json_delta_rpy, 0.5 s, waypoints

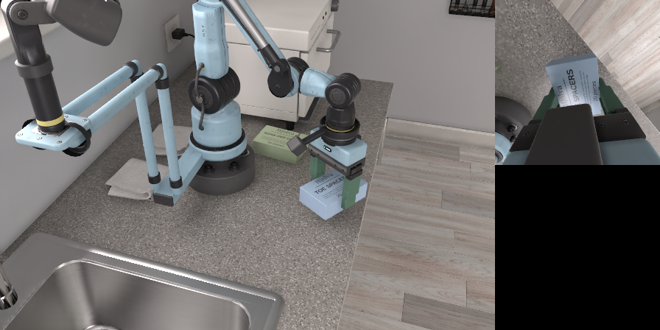R 259 -60 62, 0 0 -100, 84 -55 0, 72. Camera 357 -804 669, -27 76 -59, 95 33 -2

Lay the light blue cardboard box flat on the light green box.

{"arm": {"position": {"x": -44.7, "y": 97.9, "z": 27.8}, "rotation": {"roll": 0.1, "pitch": -0.2, "yaw": -25.4}, "grip": 0.68}}
